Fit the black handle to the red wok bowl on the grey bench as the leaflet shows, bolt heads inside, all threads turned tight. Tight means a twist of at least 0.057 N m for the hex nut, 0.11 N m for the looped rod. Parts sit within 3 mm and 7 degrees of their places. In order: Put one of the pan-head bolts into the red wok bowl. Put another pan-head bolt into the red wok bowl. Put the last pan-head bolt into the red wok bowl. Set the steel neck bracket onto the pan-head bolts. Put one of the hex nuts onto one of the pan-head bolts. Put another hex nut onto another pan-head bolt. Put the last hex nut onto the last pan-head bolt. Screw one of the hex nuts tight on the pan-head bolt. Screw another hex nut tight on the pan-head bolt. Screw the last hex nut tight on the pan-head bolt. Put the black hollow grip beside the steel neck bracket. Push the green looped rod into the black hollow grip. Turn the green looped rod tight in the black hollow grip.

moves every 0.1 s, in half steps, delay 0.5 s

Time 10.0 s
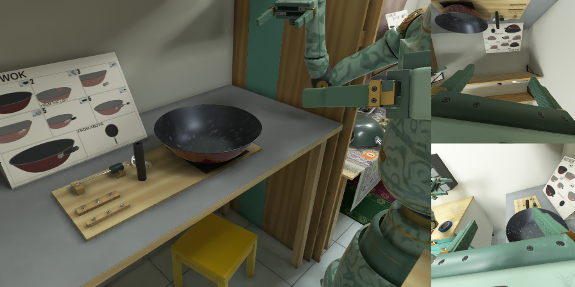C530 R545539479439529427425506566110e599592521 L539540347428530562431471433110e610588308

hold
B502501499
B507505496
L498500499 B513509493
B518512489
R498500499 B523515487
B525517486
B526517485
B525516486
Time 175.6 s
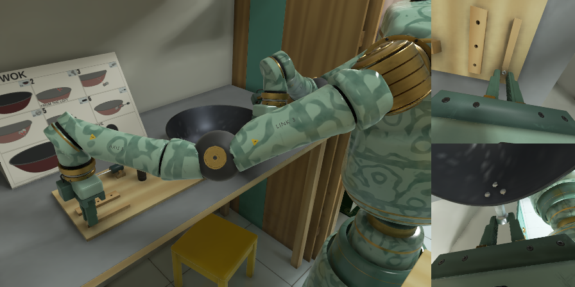C530 R540611427496594465576525559023e585592494 L434630386500600500567500426007e505577373

L501480498
L497462496498500504500
L487448491494500511500
L458450469484498535500
L429460449473494560500
L418466450470500575500
L421462465471510577500
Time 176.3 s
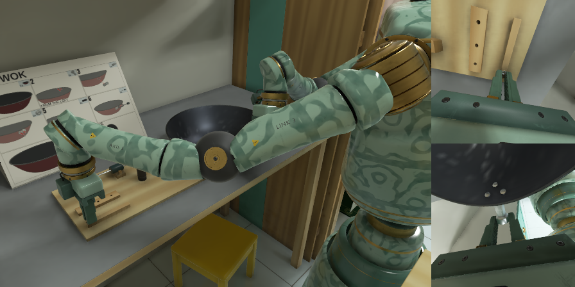C530 R540611427496594465576525559023e585592494 L434628386499600499567500426007e505577372

L437458496476524576500
L454456528480540573500
L477462556484554564500
L504470579489564555500
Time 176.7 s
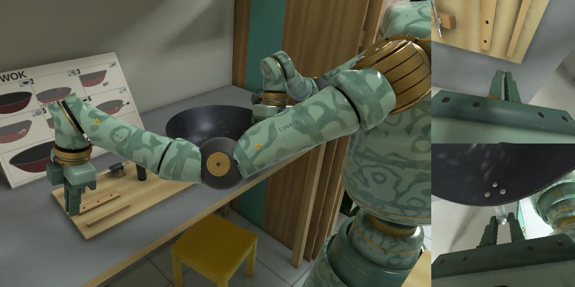C530 R540611427496594465576526559023e585592494 L425618380476596488568508427007e507578366

L534482599496572543500e541498431
L559488608503580533500e536482431
L580482596515582519500e528450422
L594472574524578506500
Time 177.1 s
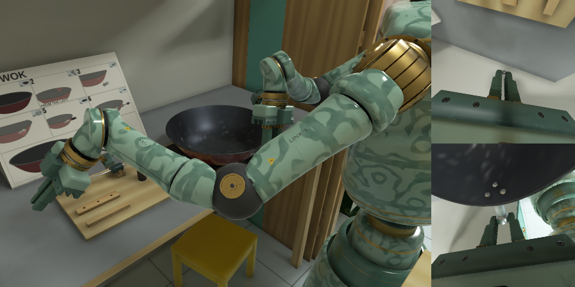C530 R540611427496594465576525559023e585592494 L412611378433571480551525417007e513583353

L597458540531568492500
L595444509537558481500
L601452476538544466500
L613470453536534453500
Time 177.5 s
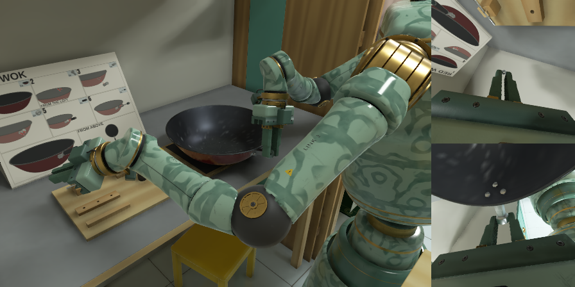C530 R540611427496594465576525559023e586592494 L417606398411539522489530405007e521582339

L620488443538524445500
L618498440539516439500
L605504442545506436500
L594510450551500434500
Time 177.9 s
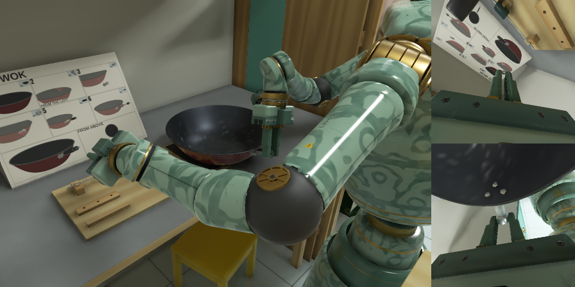C530 R540611427496594465576525559023e586592494 L434599408431531565451546426007e523559323

L584520465554496436500
L574528480556494437500
L567540501559494439500
L565548518563496440500
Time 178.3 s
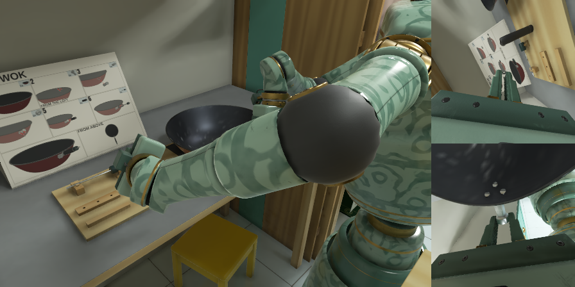C530 R540611427496594465576525559023e586592494 L460593397459528587466583457007e530533316

L565552534562498442500
L567554549561502444500
L571554562562504447500
L573550572561506448500
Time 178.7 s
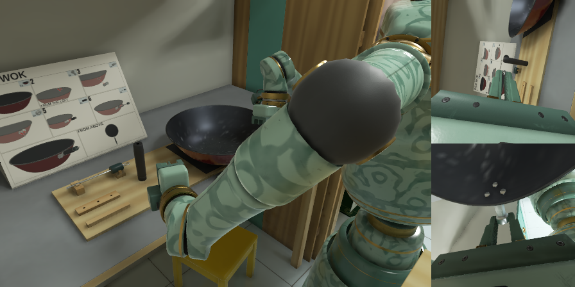C530 R540611427496594465576526559023e586592494 L478597389466511593511599493007e531530316

L574544578557508451500
L577536581556508453500
L578526584555510456500
L577520586554512458500
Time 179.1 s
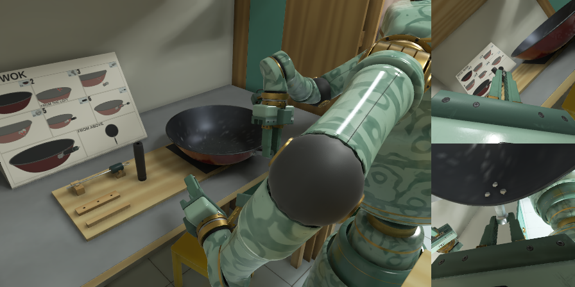C530 R540611427496594465576525559023e586592494 L492608396463483591552578535007e528552317

L568516577546510463500
L556512561535508471500
L540508544525506479500
L526506527516504486500
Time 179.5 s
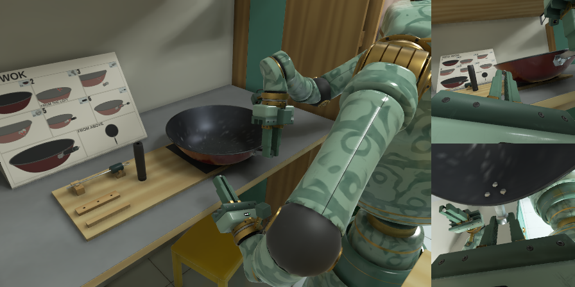C530 R540611427496594465576525559023e586592494 L508617412456459580575532558007e532580326

L513502514
L504500505503502499500
hold
hold
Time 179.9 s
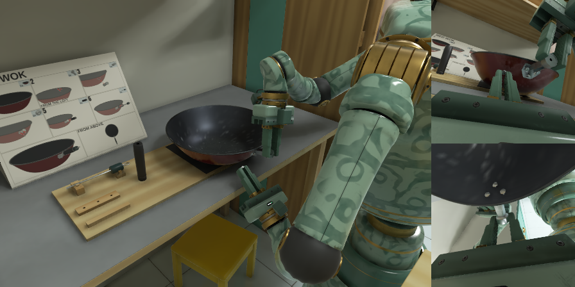C530 R540611427496594465576525559023e586592494 L522621428448446566582490556007e541601339

L504498502
L508498506
L515496510e501506507
L522494514e502508510
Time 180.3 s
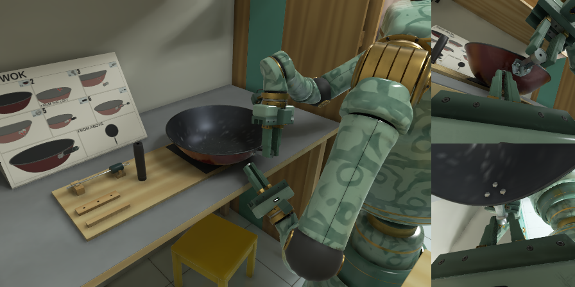C530 R540611427496594465576526559023e586592494 L526622432446445563582480553007e544605343

L525494518
L525494518
L519496512
L512498507
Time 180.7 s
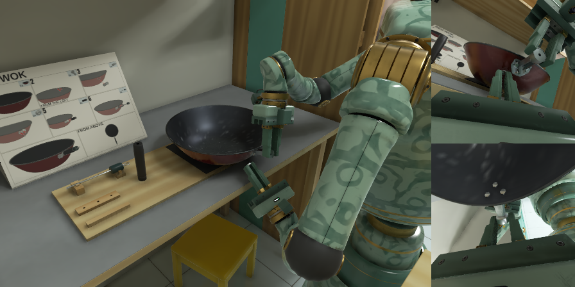C530 R540611427496594465576526559023e586592494 L526622432446445563582480553007e544605344

hold
L502498501
hold
hold
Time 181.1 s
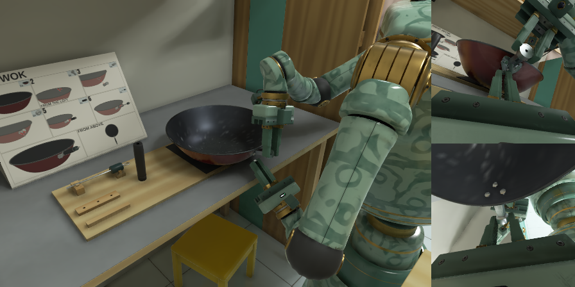C530 R540611427496594465576525559023e585592494 L531621436446445563582480553007e545607345

L499498502
hold
L498496504
L495494504
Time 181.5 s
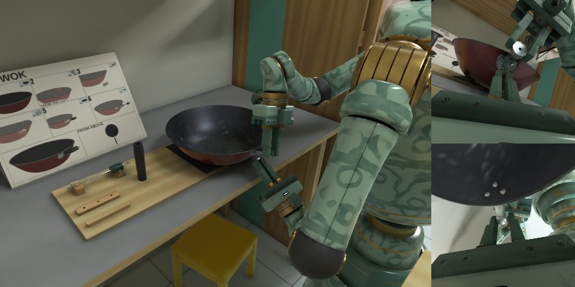C530 R540611427496594465576526559023e585592494 L533620437446445563582480553007e546607346

L495494506
L495496506
L497496505
hold
L499498502
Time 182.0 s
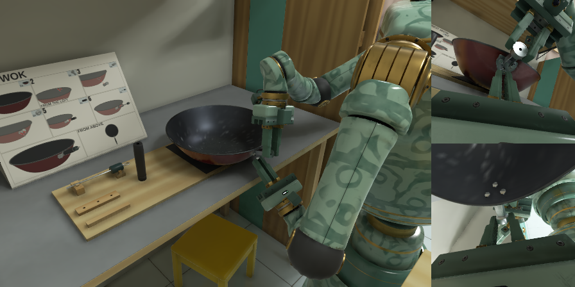C530 R540611427496594465576525559023e585592494 L532620437446444563582480553007e546607346

hold
L502498501
L503496499
hold
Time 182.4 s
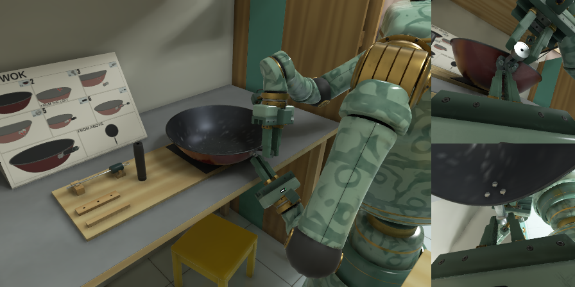C530 R540611427496594465576525559023e585592494 L531619438446445563582480553007e545607347

hold
L498500499
hold
hold
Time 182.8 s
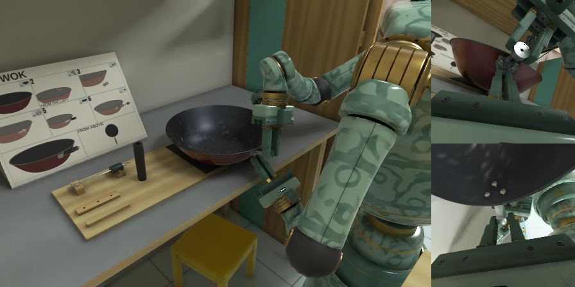C530 R540611427496594465576525559023e585592494 L531619439446445563582480553007e545607347

L500500500
hold
L501500503
hold
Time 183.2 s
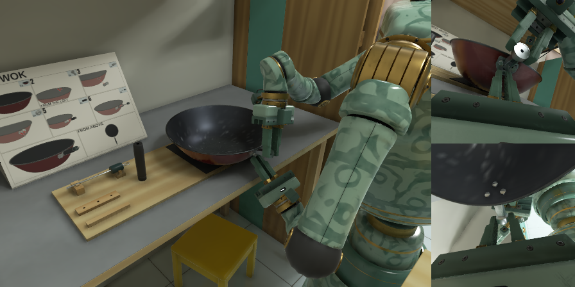C530 R540611427496594465576526559023e585592494 L531619438446445563582480553007e545607346

hold
L502498501
hold
L503498499
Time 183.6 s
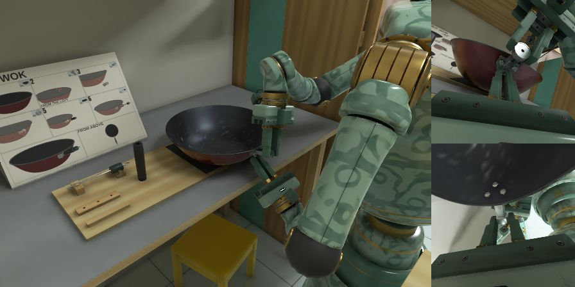C530 R540611427496594465576526559023e585592494 L531619438446445563582480553007e545607346

hold
L501500498
hold
hold
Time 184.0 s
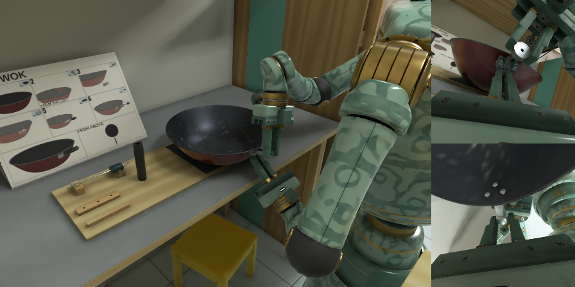C530 R540611427496594465576525559023e585592494 L531619439446444563582480553007e545607347

hold
hold
L500500500
hold
L500498500
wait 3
L500498500499498502500
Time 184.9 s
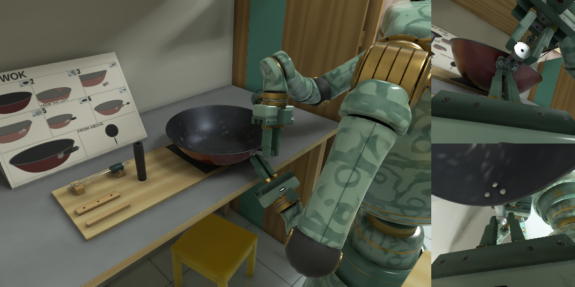C530 R540611427496594465576525559023e585592494 L531618439446445563582480553007e545607347

L500498500493492510500
L500500500484484517500
L500500500483480520500
L499498497482480522500
L499500497482482522500
L499500497483482520500
L500498500489488512500
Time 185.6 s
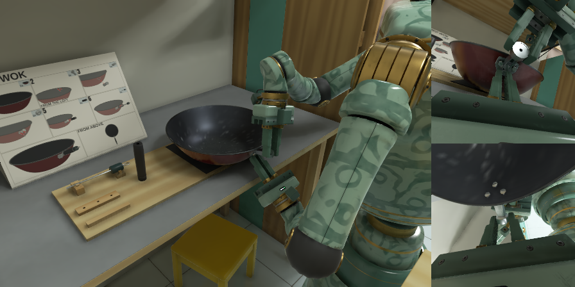C530 R540611427496594465576526559023e585592494 L531618439446444563581487557007e545607346

hold
hold
L500498500
L499498502
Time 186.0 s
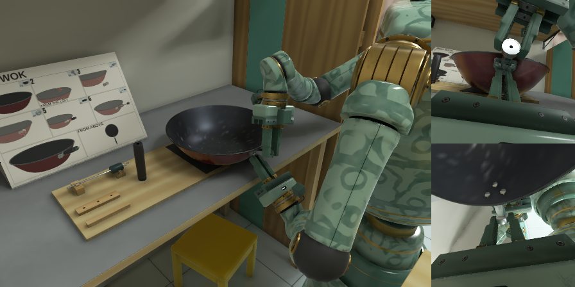C530 R540611427496594465576526559023e585592494 L530618438446444563572508569007e548608345

hold
hold
hold
hold
R501500498
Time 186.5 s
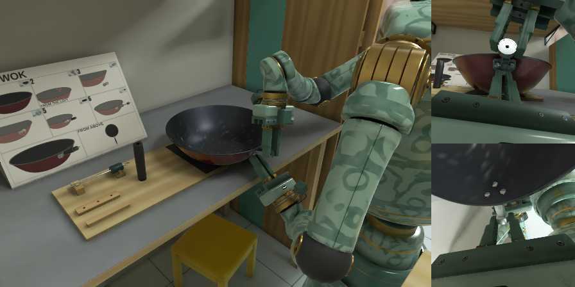C530 R540611427496594465576525559023e585592494 L530618439446445563569512571007e549608345

hold
R504500497500500500510
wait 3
R500500500500500500513
hold
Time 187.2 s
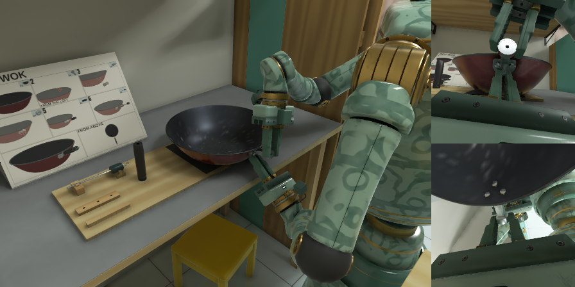C530 R540612427496594465577525559023e585592494 L530618439446445563569512571007e549608345

hold
hold
R501490503
R500480509
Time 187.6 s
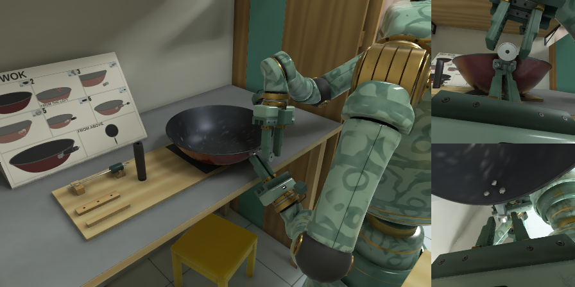C530 R540612426496594465576525559045e586592494 L530618439446445563570512571007e549608345

R494472520508496506500
R489472530518494516483
R478478542533490527500
R468488549543488534473
R466498543540490532500
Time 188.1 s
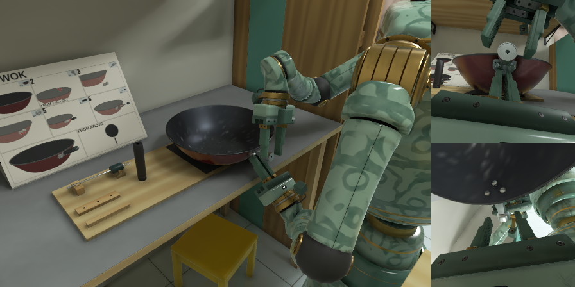C530 R540610427496594465576525559046e585592494 L530618439446445563570512571007e549608345

R471508534528492524500e493482512
R474522525516496513500e501498507 Le492498503
R477530513
R486526506502500501500
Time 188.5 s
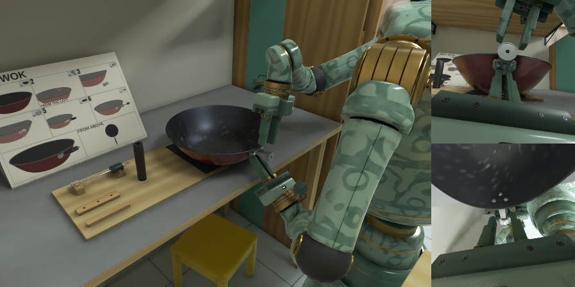C530 R537606434484597481569525568016e581585498 L530618439446445563570512571007e549608345

R492514503 L500498500
R497506501
hold
hold
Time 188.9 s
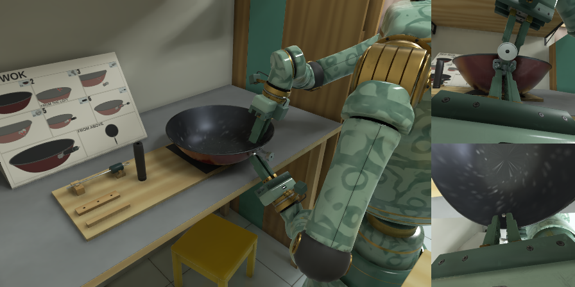C530 R530609441470595498562521575015e580582501 L530618439446445563570512571007e548608345

hold
R500502500
R497506501
R496512498
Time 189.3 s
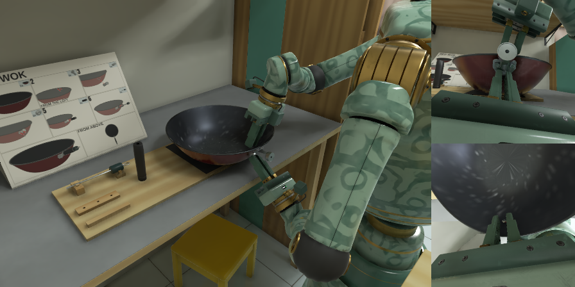C530 R529612441470595498562521575015e581584500 L530618439446445563570512571007e548608345

R496514498
R499510497
R504504497
hold
hold
